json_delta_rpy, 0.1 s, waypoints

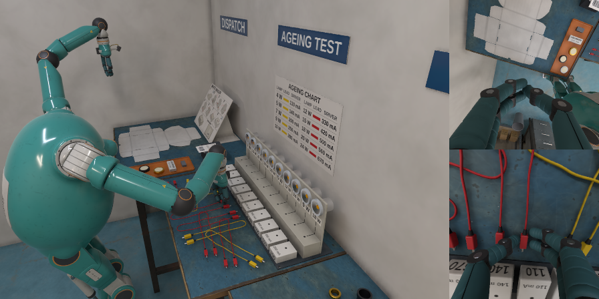R 529 -246 16, 5 0 -100, 7 100 1, 14, tips 0 -15 144, 12 17 145, -12 16 146. L 329 511 467, 0 0 -100, 0 -100 0, 0, tips 0 6 145, 12 -3 146, -12 -3 146. Base. Camera -40 -1202 824, 47 76 -45, 84 -54 -3

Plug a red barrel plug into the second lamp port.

{"right": {"position": {"x": -0.7, "y": -5.0, "z": -2.1}, "rotation": {"roll": -0.2, "pitch": 0.1, "yaw": -0.1}, "grip": 0.05, "thumb": {"thumb_x": 0.0, "thumb_y": 4.2, "thumb_z": 0.8}, "index": {"index_x": 0.0, "index_y": -4.4, "index_z": 0.9}, "middle": {"middle_x": 0.0, "middle_y": -5.3, "middle_z": 0.2}}, "left": {"position": {"x": 0.1, "y": -0.4, "z": -0.1}, "rotation": {"roll": -0.1, "pitch": 0.0, "yaw": -0.1}, "thumb": {"thumb_x": 0.0, "thumb_y": -1.1, "thumb_z": -0.5}, "index": {"index_x": 0.0, "index_y": 2.3, "index_z": -1.2}, "middle": {"middle_x": 0.0, "middle_y": 2.3, "middle_z": -1.2}}, "base": {"forward": 0.1, "left": 0.3, "turn_left": 0.0}}
